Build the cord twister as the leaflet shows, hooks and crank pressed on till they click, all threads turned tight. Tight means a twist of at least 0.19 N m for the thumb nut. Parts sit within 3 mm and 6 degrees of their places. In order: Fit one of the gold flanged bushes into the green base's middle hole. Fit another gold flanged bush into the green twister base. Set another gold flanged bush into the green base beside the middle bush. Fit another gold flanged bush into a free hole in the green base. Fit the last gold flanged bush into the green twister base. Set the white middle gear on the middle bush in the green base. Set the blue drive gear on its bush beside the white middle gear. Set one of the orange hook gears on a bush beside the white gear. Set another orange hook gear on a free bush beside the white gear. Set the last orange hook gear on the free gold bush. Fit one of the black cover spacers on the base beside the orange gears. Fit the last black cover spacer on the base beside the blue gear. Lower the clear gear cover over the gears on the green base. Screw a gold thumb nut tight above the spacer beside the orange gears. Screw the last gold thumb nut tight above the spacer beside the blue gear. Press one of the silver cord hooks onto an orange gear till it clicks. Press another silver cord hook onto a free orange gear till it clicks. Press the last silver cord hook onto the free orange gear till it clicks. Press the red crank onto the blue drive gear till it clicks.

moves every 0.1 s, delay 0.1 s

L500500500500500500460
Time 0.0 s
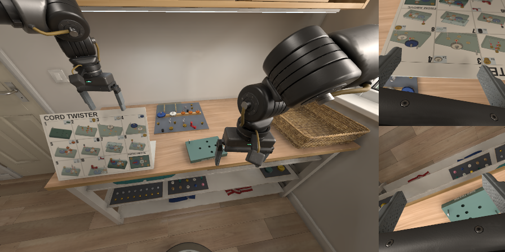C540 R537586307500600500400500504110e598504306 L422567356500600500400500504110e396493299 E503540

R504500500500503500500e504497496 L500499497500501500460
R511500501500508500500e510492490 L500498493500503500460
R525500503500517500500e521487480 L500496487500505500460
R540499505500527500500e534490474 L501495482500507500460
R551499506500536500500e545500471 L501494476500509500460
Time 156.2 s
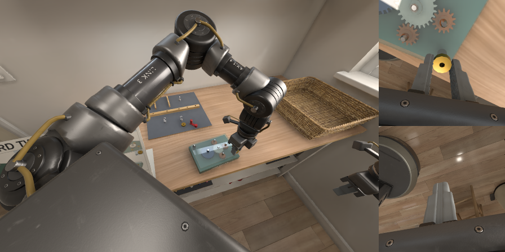C549 R619611279500600500598499518000e642517227 L552624323500600500593500538024e503525346 E533549

L500500501500561500500e502487493
L500500501500561500500
L501500501500561500500
L501500501500561500500
L501500501500561500500e504486490
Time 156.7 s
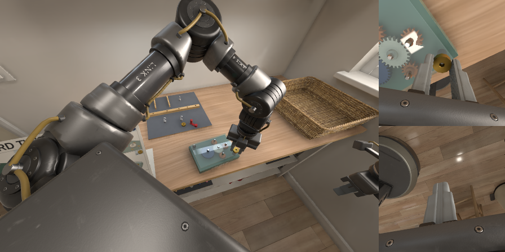C549 R619610279501600501598499518000e642517227 L552624323500600500577500437024e504519342 E533549

L501500500500561499500
L501500500500560499500
L501500500500561500500
L501500500500561500500e502495496
L502500500500561500500
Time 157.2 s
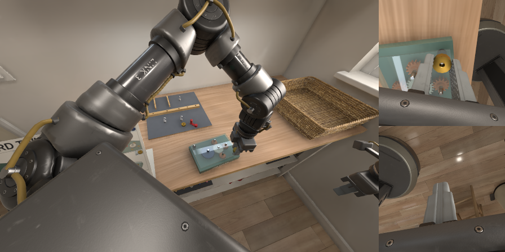C549 R619610279501600500598499518000e642517227 L552624323500600500492500400024e506514338 E533549

L502500499500561500500e500500501
L501500499499561500500
L501500499499561500500e499500501
L501500499499561500500e500500500
L501500499499562500500
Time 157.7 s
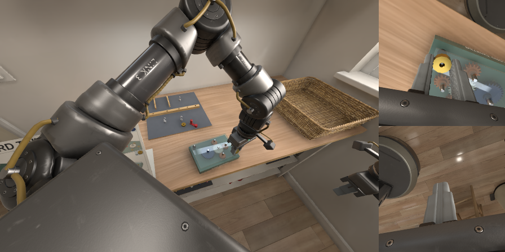C549 R619611279500600500598499518000e642517227 L552624323500600500405500469024e506514338 E533549

L501500499499561500500
L501500499500554500500
L500500499500543500500
L500500499500527500500
hold
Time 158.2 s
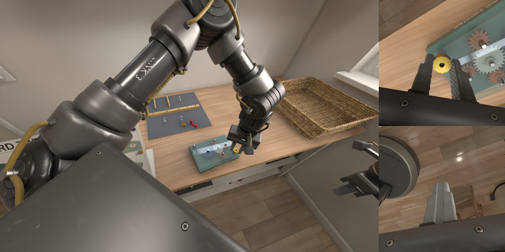C549 R619611279500600500598499518000e642517227 L552624323500600500413500549024e508511335 E533549

hold
L500500499500500500500
hold
L500500499500500500510
L500500499500500500509
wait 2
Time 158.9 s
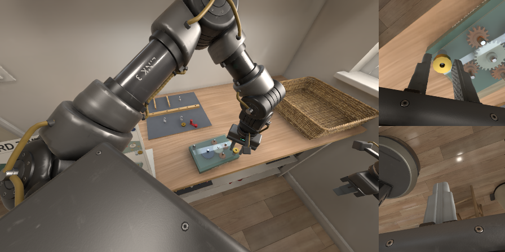C549 R619611279500600500598499518000e642517227 L552624323500600500414500551034e508511334 E533549

L500500500500493500500
L500500500500475500500
L500499500500458500500
L499500500500447500500
L500500500500443500500e495509509
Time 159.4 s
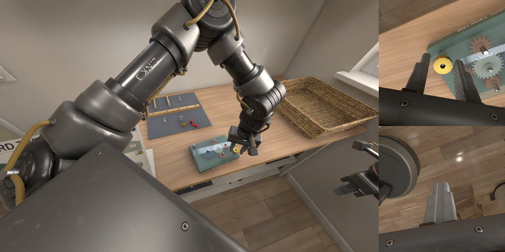C549 R619611279500600501598499518000e642517227 L552624323500600500403500522033e507513336 E533549

L500500500500441500500
L500499500500440500500
L500500500500440500500
L500500500500440500500e497510508
L500500500501440500500
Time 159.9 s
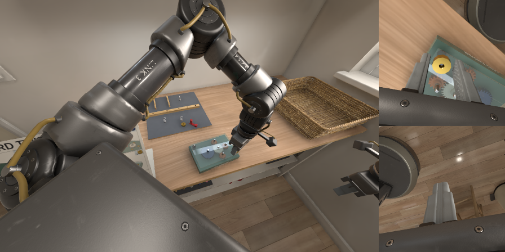C549 R619610279500600501598499518000e642517227 L552624323500600500431499428033e505518341 E533549

L500500500501440500500
L500500500500441500500
L500500500500440500500e497509506
L499500500500440500500
L499500500501439500500
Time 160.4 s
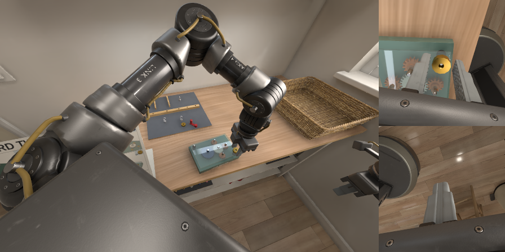C549 R619611279500600500598499518000e642517227 L552624323500600500539500408033e503524345 E533549

L500500500501440500500
L500500500500440500500
L500500500500439500500
L500500500500440500500e499508503
L500500500500440500500e501503500
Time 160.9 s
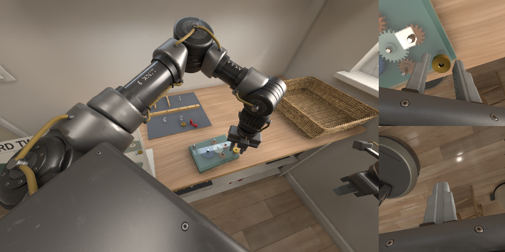C549 R619611279500600500598499518000e642517227 L552624323500600500599500490033e502531348 E533549

L500500500500440500500e501498499
L500500500500440500500
L500500500500440500500e500500500
L499500500500440500500e500498499
L500499500500445500500
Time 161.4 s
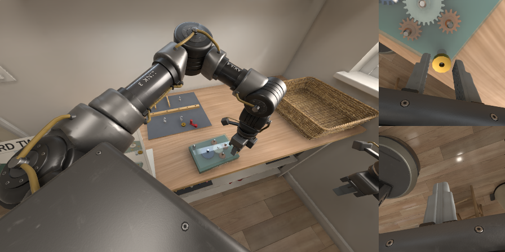C549 R619611279500600500598499518000e642517227 L552624323500600500558500581033e502531348 E533549

L500500499500457500500
L500500500500471500500e501499499
L500500500500483500500e501492497
L500500500500491500480
hold
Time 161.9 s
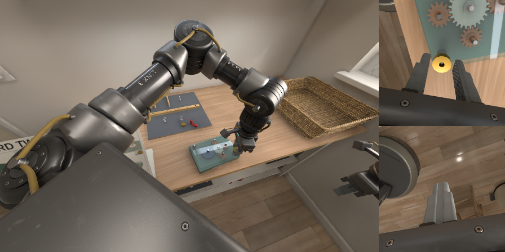C549 R619611279500600500598499518000e642517227 L552624323500600500504500600033e502530348 E533549

L499500500
hold
hold
hold
L499500500500505500500
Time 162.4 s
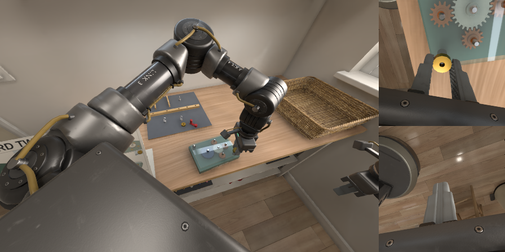C549 R619611279500600501598499518000e642517227 L552624323500600500502500600025e502530348 E533549

L499500500500518500500e501492497
L499500500500534500500
L499500500500549500500
L499500500500557500500
L499500500500561500500e503487493
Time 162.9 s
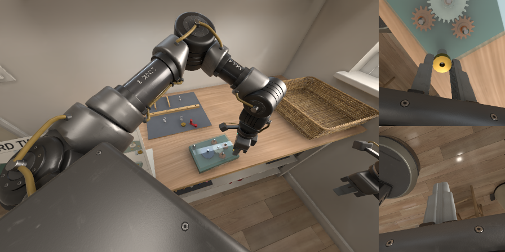C549 R619611279500600501598499518000e642517227 L552624323500600500560500580025e503526346 E533549

L500500501500561501500
L500500501500561501500
L500500501500561500500
L500500501500561500500e503487492
L500500501500562500500
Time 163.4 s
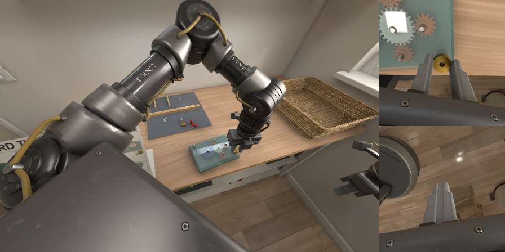C549 R619611279500600501598499518000e642517227 L552624323500600500599500486025e504520343 E533549

L501500501500562500500
L501500501500560500500
L501500501500561500500e505487489
L501500501500561499500
L502500500500561499500e502495496
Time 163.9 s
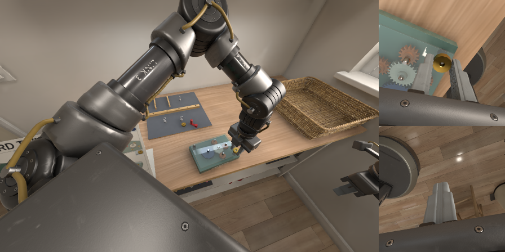C549 R619611279501600501598499518000e642517227 L552624323500600500534500406025e506514338 E533549

L502500500500561499500
L502500500500561499500e500502501
L502500500500561500500
L502500499500560500500e499503502
L502500499500561500500
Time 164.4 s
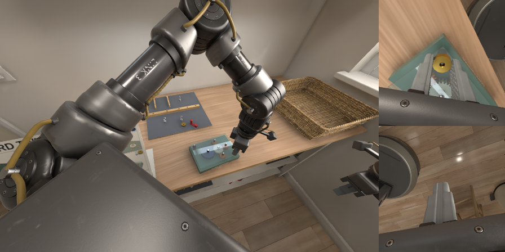C549 R619611279501600500598499518000e642517227 L552624323499600500442500419025e506514338 E533549

L502500499499561500500e500500500
L501500499499561500500e500501501
L501500498499561500500
L501500498499557500500
L501500498499548500500
